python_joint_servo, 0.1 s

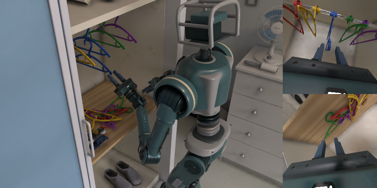R joints 17 44 -49 133 4 -70 -90, 429 -136 139, 74 19 -64, 20 85 48, 28. L joints 9 15 -40 115 -100 -43 -84, 485 97 350, 82 1 57, 1 -100 2, 36. Torso joints 459. Base. Camera -388 1065 1084, 48 -68 -55, -82 -57 -1
right.servo_j([0.300, 0.769, -0.858, 2.313, 0.077, -1.228, -1.566])
right.gripper.move(0.028)
left.servo_j([0.156, 0.259, -0.696, 2.014, -1.747, -0.753, -1.464])
left.gripper.move(0.036)
torso.move(0.459)
base.move(0.000, 0.000, 0.000)

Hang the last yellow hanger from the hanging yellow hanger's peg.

right.servo_j([0.308, 0.668, -0.917, 2.265, -0.051, -1.259, -1.566])
left.servo_j([0.064, 0.296, -0.706, 2.078, -1.747, -0.781, -1.433])
